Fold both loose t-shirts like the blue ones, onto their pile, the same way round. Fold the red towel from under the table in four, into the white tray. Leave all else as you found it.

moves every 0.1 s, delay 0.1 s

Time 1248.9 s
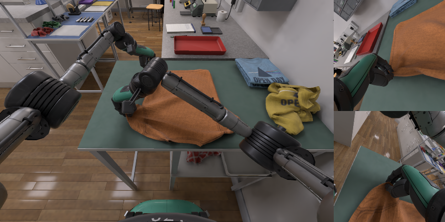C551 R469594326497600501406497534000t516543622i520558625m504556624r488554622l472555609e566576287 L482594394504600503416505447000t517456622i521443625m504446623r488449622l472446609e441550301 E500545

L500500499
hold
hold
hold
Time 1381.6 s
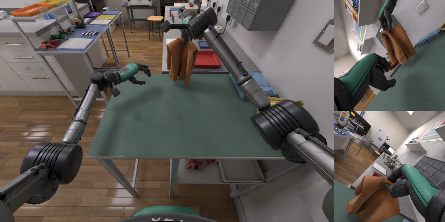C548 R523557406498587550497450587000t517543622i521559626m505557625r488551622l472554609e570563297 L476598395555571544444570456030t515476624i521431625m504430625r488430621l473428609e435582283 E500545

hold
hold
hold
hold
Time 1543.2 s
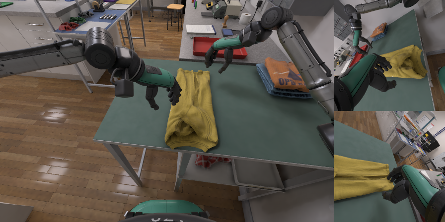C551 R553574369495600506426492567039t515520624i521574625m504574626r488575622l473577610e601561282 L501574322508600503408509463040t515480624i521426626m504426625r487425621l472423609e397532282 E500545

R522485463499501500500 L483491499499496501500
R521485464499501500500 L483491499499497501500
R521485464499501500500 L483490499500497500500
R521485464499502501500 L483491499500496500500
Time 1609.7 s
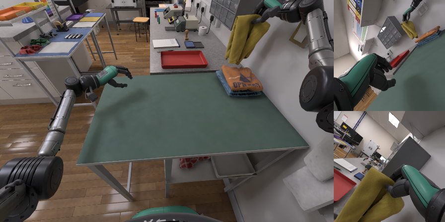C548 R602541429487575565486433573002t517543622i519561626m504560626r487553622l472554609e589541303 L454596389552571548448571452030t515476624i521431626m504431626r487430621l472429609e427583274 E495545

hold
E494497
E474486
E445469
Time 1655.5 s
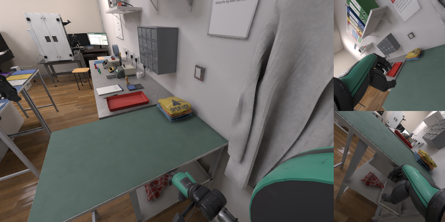C533 R515646324488597521448476582050t515514624i521579625m504579625r488580621l473582609e585596228 L416536311520585549468553421035t515478624i521428626m504428626r487427622l472426609e400580227 E472532

R500511500e500511500 L500511500e493507495
R500517500e501516500 L500517501e493514496
R500520500e501518501 L500520501e494517497
R500524500499500500500e500519501 L500525501e494520495
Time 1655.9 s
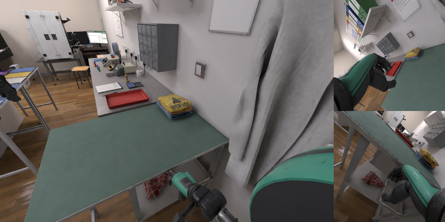C534 R515646324488597521448476582050t515514624i521579625m504579625r488580621l473582609e585596227 L417536311520585549468553421035t515478624i521428626m504428626r487427622l472426609e398579224 E472532

R500525500e499519501 L500526500499500500500e495521494
R500522500e500518500 L499522500e495520497
R500520499e500517500 L499519500e495519499
R500518500e501517500 L500518500e495519500
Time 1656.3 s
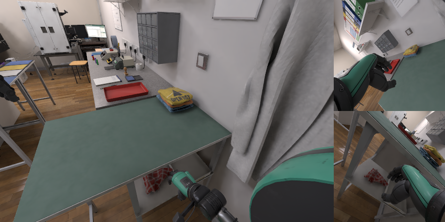C535 R517647321488597520448476582050t515514624i521579625m504579625r488580621l473582609e586595225 L418537308520585549468552421035t515478624i521428626m504428626r487427622l472426609e397579219 E472532

R500518500e500517500 L500519500e495519500
R501520500e500517500 L500520500e495520499
R500520500e500517500 L500519500e495520500
R500520500e500517501 L500520500e495520500
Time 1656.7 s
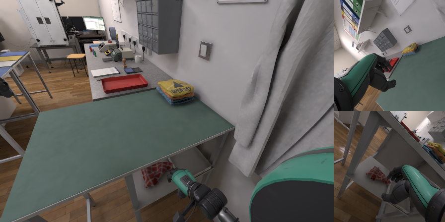C537 R518646318488597520448476582050t515514624i521579625m504579625r488580621l473582609e588592222 L420536305520585548468552421035t515478624i521428626m504428626r487427622l472426609e396578216 E472532

R500520500e500517500 L500521500e495520499
R500519500e500517500 L500519500500500499500e495519501
R500518500e500516500 L500518500e494519502
R500520500e500517500 L500520500e494520501
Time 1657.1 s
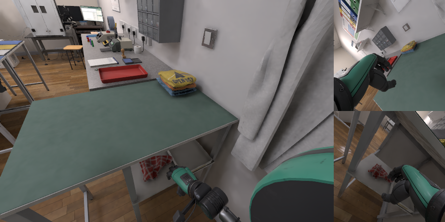C538 R520645315488597520448476582050t515514624i521579625m504579625r488580621l473582609e589589219 L421535303520585548468552421035t515478624i521428626m504428626r487427622l472426609e396575213 E472532

R500521500e499517500 L500521500e494521500
R500520500e499517500 L500520500e494520501
R500520500e500516501 L500519500e493519501
R500520500e500516501 L500519499e493519500
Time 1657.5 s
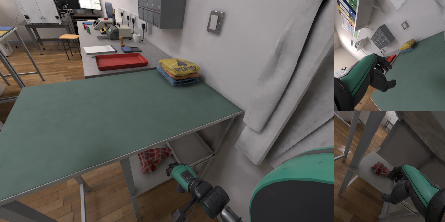C540 R523643310488597520449476583050t515514624i521579625m504579625r488580621l473582609e591585214 L424533299521585548468553421035t515478624i521428626m504428626r487427622l472426609e396573209 E472532

R500516500e500515500 L501516499e492517501
R500511501e500514499 L501511499e490513504
R500506501e500509500 L501505499501500501500e492506501
R500501500 L501500499e496500498
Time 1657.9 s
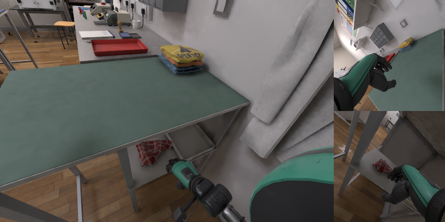C543 R525639306488597520449476583050t515514624i521579625m504579625r488580621l473582609e593581210 L426529294521585548468553421035t515478624i521428626m504428626r487427622l472426609e394569206 E472532

R500499500501500501500
hold
hold
L499502501
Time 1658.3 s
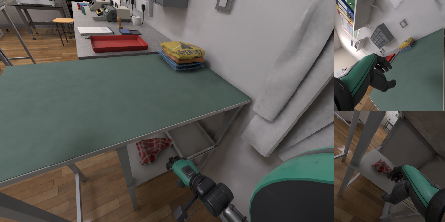C543 R525637306487597521449475583050t515514624i521579625m504579625r488580621l473582609e594580209 L427527293520585549467553422035t515478624i521428626m504428626r487427622l472426609e393568205 E472532

E500505
E500522
E500543
E500554
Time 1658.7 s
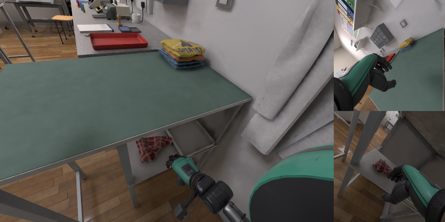C545 R525637306487597521449475583050t515514624i521579625m504579625r488580621l473582609e594579209 L427527294520585549467553422035t515478624i521428626m504428626r487427622l472426609e393567205 E472534

E500543
hold
hold
hold
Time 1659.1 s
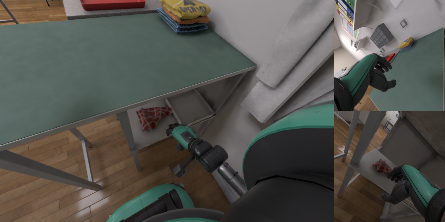C555 R525634309487597521450475583050t515514624i521579625m504579625r488580621l473582609e593576212 L427524297520585549467553422035t515478624i521428626m504428626r487427622l472426609e393564208 E472544

hold
hold
hold
R495501515499496499500t500502500i500498500m500499500r500498500
R489503530498493499500t500505500i500495500m500496500r500495500l500496500
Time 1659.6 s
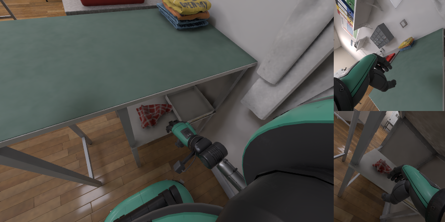C556 R524634311487597520448476582049t515514624i521578626m504579625r488580622l473582609e595578216 L427523297520585549467553422035t515478624i521428626m504428626r487427622l472426609e393564209 E472545

R488503537498492499500i500496500m500496500
R488502537499492499500t500503500i500498500m500499500l500496500
R488501537499492499500t500509499i500495499m500498500
R487502536499492499500t500501500i500499500m500500501
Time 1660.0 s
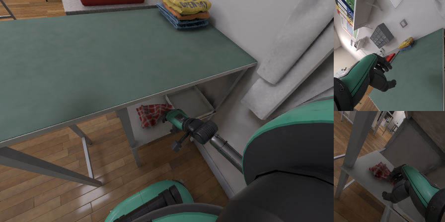C556 R519635325487598517439479576041t515519624i521575626m504576625r488575622l472578609e598585234 L427523297520585549467553422035t515478624i521428626m504428626r487427622l472426609e393564208 E472545

R483503534498492498500t500505500i500497500m500498500
R477505531498491498500t500496501i500502500m500499500
R475505530498491498500
R474505529498492498500
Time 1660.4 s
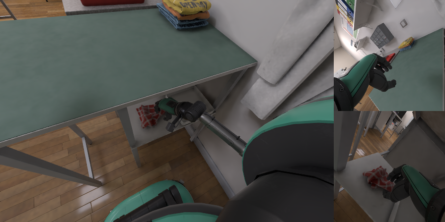C556 R511637339488598512429483568037t515522624i521573625m504575625r488575622l472577609e596588257 L427523297520585549467553422035t515478624i521428626m504428626r487427622l472426609e393564209 E472545

R474505529498492498500t500499500
R476505527499492499500
R485502517
R494500505500499500500
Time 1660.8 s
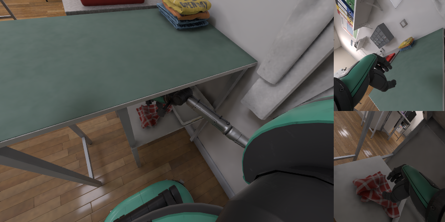C556 R500639351489599508421487559040t515520625i521574625m504574625r488575622l472577609e587590275 L427524297520585549467553422035t515478624i521428626m504428626r487427622l472426609e393564208 E472545

hold
hold
hold
hold
R500501499
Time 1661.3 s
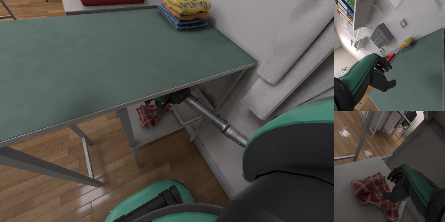C556 R500639352489599508421487559040t515520625i521574625m504574625r488575622l472577609e586590277 L427524297520585549467553422035t515478624i521428626m504428626r487427622l472426609e393564209 E472545

hold
R500501499
hold
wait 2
R492504504500499500500
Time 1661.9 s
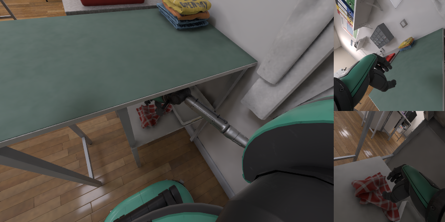C556 R500639352489599508421487559040t515520625i521574625m504574625r488575622l472577609e586590277 L427524297520585549467553422035t515478624i521428626m504428626r487427622l472426609e393564209 E472545

R483509509499498499500
R479511511499497499500
R479511510500497499500
R479511510500498499500
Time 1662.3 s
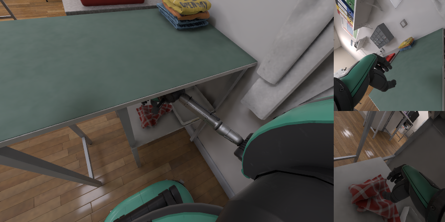C556 R493643355490599507419488557040t515520625i521574625m504574625r488575622l472577609e577591282 L427524297520585549467553422035t515478624i521428626m504428626r487427622l472426609e393564209 E472545

R480510510500498499500
R479510510500498499500
R481510509500498500500
R488506505500499500500
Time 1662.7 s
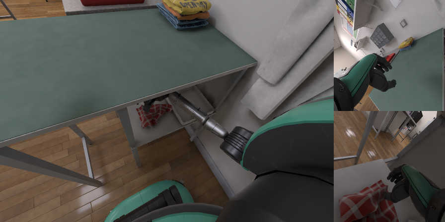C556 R485648359492599506417490555040t515520625i521574625m504574625r488575622l472577609e569592286 L427524297520585549467553422035t515478624i521428626m504428626r487427622l472426609e393564209 E472545

hold
R500499500500500500500
hold
hold
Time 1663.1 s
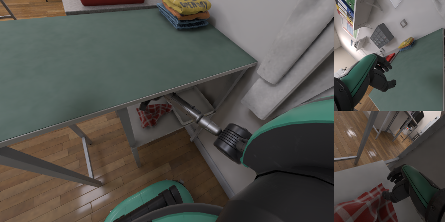C556 R482649360492600505416490554040t515520625i521574625m504574625r488575622l472577609e566592288 L427524297520585549467553422035t515478624i521428626m504428626r487427622l472426609e393564209 E472545

R499506499499499499500t500502500i500498500m500498500r500498500l500498500
R497512498499498498500t500505499i500499500m500499500
R496514497498498497500t500502500m500498500r500498500l500499500
R497513497498498497500t500503500i500499500m500499500r500495500l500495500
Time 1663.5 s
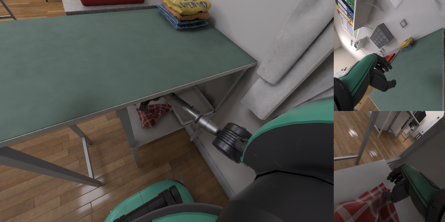C556 R481652360493600504415492553037t515521624i521573625m504573625r488574622l472576609e564591288 L427524297520585549467553422035t515478624i521428626m504428626r487427622l472426609e393564209 E472545

R499508498t500499500r500499500l500499500
Rr500501500
R500500500
hold
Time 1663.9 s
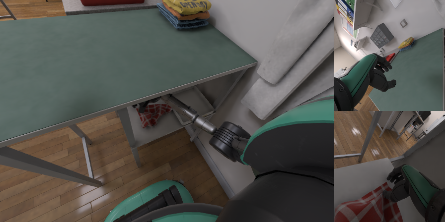C556 R480656359496600502414495551035t515522624i521572625m504572625r488572622l472574609e562591289 L427524297520585549467553422035t515478624i521428626m504428626r487427622l472426609e393564209 E472545

R500500500
R500502500
R501505500
R500506500
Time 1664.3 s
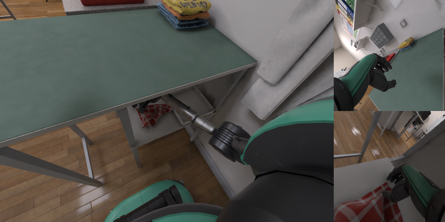C556 R480656359496600502414495551035t515522624i521572625m504572625r488573622l472574609e562591289 L427524297520585549467553422035t515478624i521428626m504428626r487427622l472426609e393564209 E472545

R500506500
R501505499
R501505499
hold
Rt500500501
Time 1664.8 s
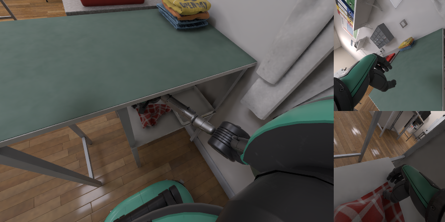C556 R480657360496600502414495551036t515521624i521572625m504572625r488573622l472574609e561591290 L427524297520585549467553422035t515478624i521428626m504428626r487427622l472426609e393564209 E472545

hold
R501507500
R501509500
hold
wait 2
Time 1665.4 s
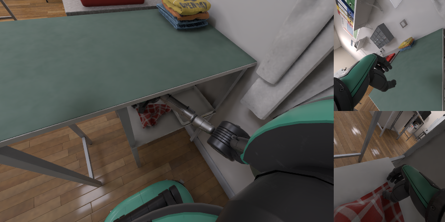C556 R480657360496600502414496551036t515520625i521572625m504572625r488573622l472574609e560591290 L427524297520585549467553422035t515478624i521428626m504428626r487427622l472426609e393564209 E472545

R502507499t500502500r500496500l500496500
R502504499t500507499i500498500m500499500r500494500l500495500
Rt500504500i500496500m500496500r500497500l500497500
Rt500507499i500498500m500498500r500497500l500498500
Rt499500500r500501500l500501500
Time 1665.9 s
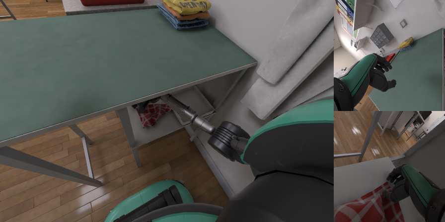C556 R480657360496600502414496551033t515522624i521570625m504571625r488568622l472570609e561591290 L427524297520585549467553422035t515478624i521428626m504428626r487427622l472426609e393564209 E472545

Rt500506499i500498500m500499500r500497500l500497500
Rt501514497i500494499m500497499r500497500
Rt500502500i501500500m500499500r500499500l500499500
Rt500509499i500498500m500498500r500498500l500498500
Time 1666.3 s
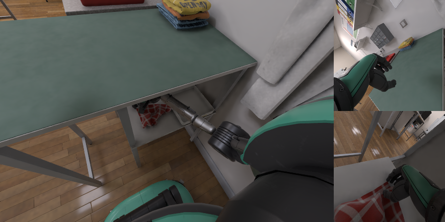C556 R480657360496600502414496551026t515526624i521566625m504568625r488566622l472568610e561591290 L427523297520585549467553422035t515478624i521428626m504428626r487427622l472426609e393564209 E472545

Rt500497501i500501501r500501500l500501500
Rt500502500i500499500m500499500r500497500l500497500
Rt500509498i500496499m500498499r500497500l501497500
Rt500502500i500499500m500501500r500499500l501499500
Rt500507499i500498500m500499500r500498500l500498500
Rt500500501i500502501m500501501r500501500l500501500
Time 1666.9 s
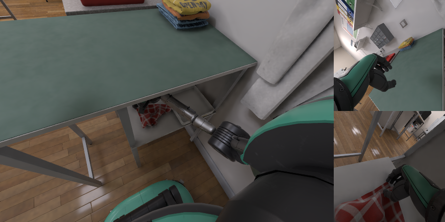C556 R480657360496600502414495551025t515526624i521565625m504567625r488563622l472565610e561591289 L427523297520585549467553422035t515478624i521428626m504428626r487427622l472426609e393564209 E472545

Rt500508498i500497499m500498500r500498500l500498500
Rt499500500i500500501m500499500r500502500l500502500
Rt500506499i500498500r500498500l500498500
Rt501513497i500496499m500498499r500498500
Rt500501500i500499500m500501500r500501500l500501500
Rt500506499i500497499m500499500r500497500l500497500
Rt500497501i500501501m500499501r500501500l500501500
Rt500501500i500499500m500501500r500497500l500497500
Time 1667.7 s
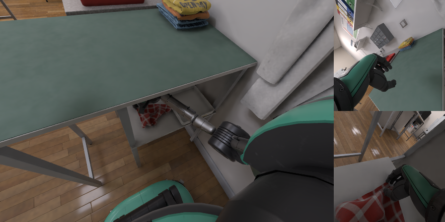C556 R480657360496600502414495551019t515529624i521561625m504564625r488561622l472563610e561591289 L427523297520585549467553422035t515478624i521428626m504428626r487427622l472426609e393564209 E472545

Rt500509498i500496499m500499499r500498500
Rt500501500i500501500m499500500r500501500l500501500
Rt500506499i500498500m500498500r500498500l500498500
Rt501512497i500496499m500497500
Rt501515496i500493498m500496499r500497500
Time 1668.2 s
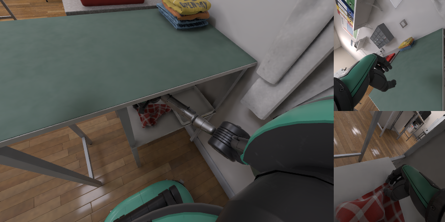C556 R480657360496600502414495551017t515530624i521560625m504564625r488560622l472563610e561591289 L427523297520585549467553422035t515478624i521428626m504428626r487427622l472426609e393564209 E472545

Rt500497501i500504501m500499501r500504500l500504500
Rt500497501i500502501m500501500r500499500l501500500
Rt500500501i500499500m501500500r500497500l500497500
Rt500501500m500499499
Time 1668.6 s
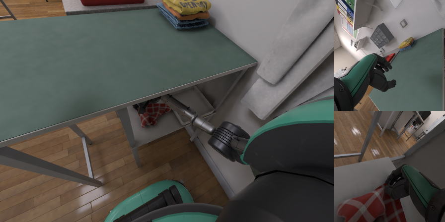C556 R480658360496600502414495551009t516537622i521559625m504562625r488560622l472563610e561591289 L427523297520585549467553422035t515478624i521428626m504428626r487427622l472426609e393564209 E472545

Rt500502500
Rt500505499i500497499m500498500r500498500l500498500
Rt500507498i500497499m500498500
Rt501513495i499493498m500496499
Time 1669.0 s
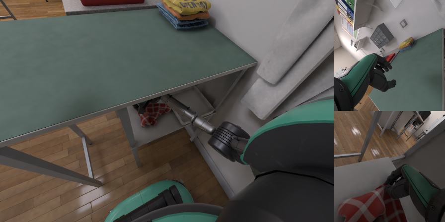C556 R480658359496600502414495551001t516540622i521553623m504560624r487555622l472557610e561591289 L427523297520585549467553422035t515478624i521428626m504428626r487427622l472426609e393564209 E472545

Rt501513495i499493498m500496499r500499500l501499500
Rt501512496m500496499r500499500
Rt502511496i500492497m500497499r500498500l500498500
Rt502511496i500491497m500497500r500498500
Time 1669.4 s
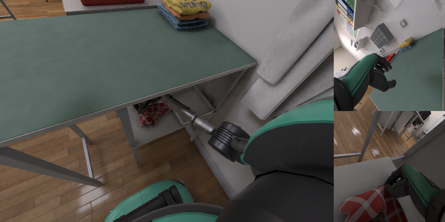C556 R480658359496600502414495551000t515545621i521553624m504555623r487554622l473556610e561591289 L427523297520585549467553422035t515478624i521428626m504428626r487427622l472426609e393564209 E472545

Rt502512496m500498500r500498500l500498500
Ri499490497m500498500r500498500l500498500
Rt502513494i499490496m500498499r500498500l500498500
Rt502513494i499489496m500497499r500497500l500498499
Rl500498499
Ri498489496
hold
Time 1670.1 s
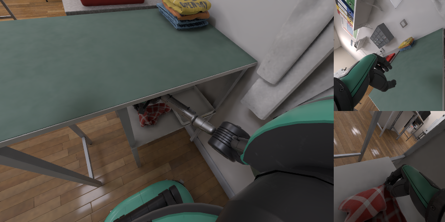C556 R480658360496600503414495551000t515545621i522552625m504552623r487550622l472552609e561591289 L427524297520585549467553422035t515478624i521428626m504428626r487427622l472426609e393564209 E472545

Rt503514494
Ri499489495
Rl501499500
Rr500499499
R500500500
R502490500500501500500
R504480500501502501500
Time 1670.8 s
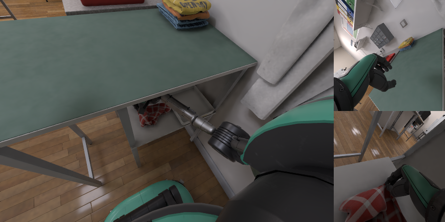C556 R480657359496600502414495551000t514545621i521552625m504552623r487549621l473551609e562591289 L427524297520585549467553422035t515478624i521428626m504428626r487427622l472426609e393564209 E472545

R505474500502502502500i499488495
R505474499501502502500
R508478497501502502500
R511483495t501497503i500496500m500499502r500498500l500498500
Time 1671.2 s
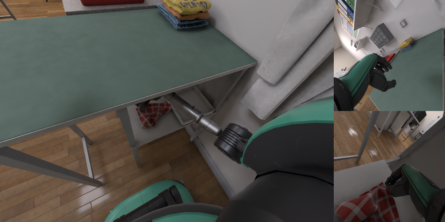C556 R482648359494600504416492554000t514546621i521552625m504552623r487549621l473551609e567591288 L427523297520585549467553422035t515478624i521428626m504428626r487427622l472426609e393564209 E472545

R513485494500501501500i500498500r500502500l500502500
R513485494500502501500m500498501
R513485494501502501500t501508497i499493497
R512486495501501501500t501505499i500498499
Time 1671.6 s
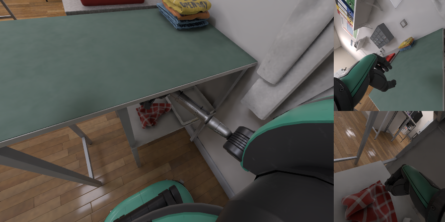C556 R487641357492599506417490556000t514541625i521550626m504551625r487550621l473551609e574591285 L427524297520585549467553422035t515478624i521428626m504428626r487427622l472426609e393564209 E472545

R507492496
R502498499
Rt502504499i501500500
R500500500
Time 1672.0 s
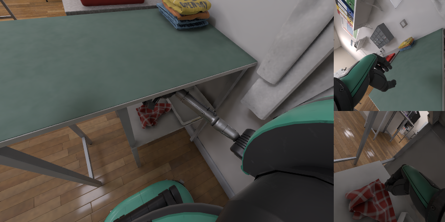C556 R491637355491599507418488556000t513541625i521549625m504551625r487551621l473552609e578591283 L427524297520585549467553422035t515478624i521428626m504428626r487427622l472426609e393564209 E472545

Rt501503499i500501500
hold
hold
Rt501504499
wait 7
Rt501503498
hold
hold
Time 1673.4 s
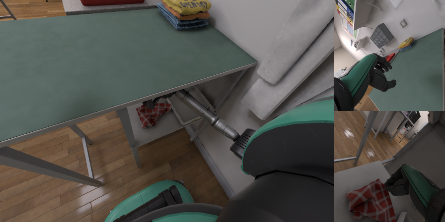C556 R491637355491599507418489556000t513541624i521549625m504551625r487551621l473552609e578591283 L427524297520585549467553422035t515478624i521428626m504428626r487427622l472426609e393564209 E472545

Rt501505499
R502499501500501499500t501505499r500501500l500501501
R508500504500505497500t501497500i501509502m500506501r500507501l499507501
R515500508499509494500t501485500i502517502m500516501r500514501l499513501
R518501509498510493500t501479500i502523501m500521501r500518501l500517500
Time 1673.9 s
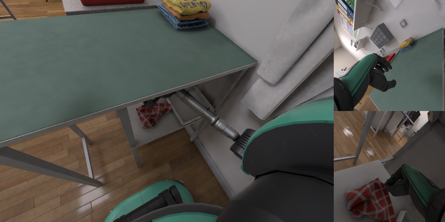C556 R492637356493600507420490559000t513540624i521550625m504552625r487553621l472555610e578591283 L427524297520585549467553422035t515478624i521428626m504428626r487427622l472426609e393564209 E472545

R518500510498510492500t500481500i500520499m500514499r501512499l500513500
R518500510499510492500t500490500m500509500r500509499l501509500
R517501510499510492500i499505499m500504500r500507500l500507499
R517507510498510491500m500503500
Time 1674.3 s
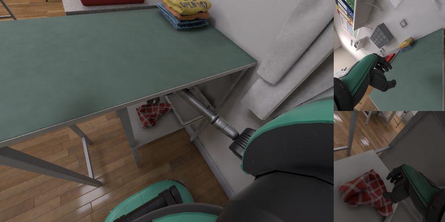C556 R502637361506600504430502572040t514519624i522575626m504573625r488571621l472573610e577591284 L427524297520585549467553422035t515478624i521428626m504428626r487427622l472426609e393564209 E472545

R518513511497510490500
R518516510496509490500t501501500i499499500
R516514509497508491500
R509508505498505494500
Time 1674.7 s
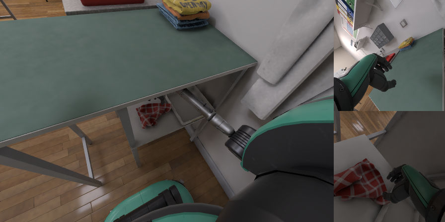C556 R509642365519598498441513580041t514519624i522575626m504574625r488575622l472577609e574590286 L427524297520585549467553422035t515478624i521428626m504428626r487427622l472426609e393564209 E472545

hold
hold
hold
R500501501501500501500i500499500r500499500l501499500
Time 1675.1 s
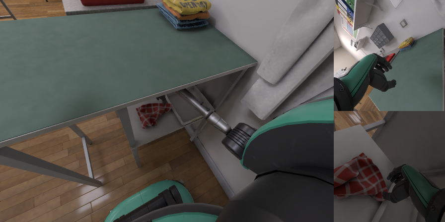C556 R511644366524597495446518582040t515519624i521574626m504575625r488575622l472577609e572590288 L427524297520585549467553422035t515478624i521428626m504428626r487427622l472426609e393564209 E472545

R500507504505501503500t500501500m500499500
R501514506508503506500
R501517507510504508500
R500516507510503507500
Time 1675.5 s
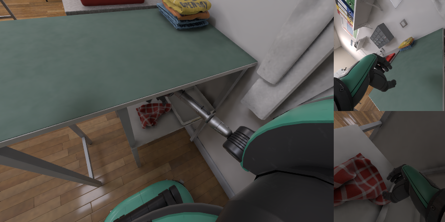C556 R511649368518598502448507585038t515520624i521573626m504574625r488574622l473576609e573591285 L427524297520585549467553422035t515478624i521428626m504428626r487427622l472426609e393564209 E472545

R500514504506502504500
R500513501
R500512500
R500512499
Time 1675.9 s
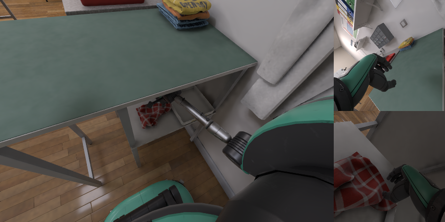C556 R511655370513599509450499586038t515520624i521573626m504574625r488574622l473576609e573593282 L427524297520585549467553422035t515478624i521428626m504428626r487427622l472426609e393564209 E472545

hold
hold
R501500500
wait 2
R500500500
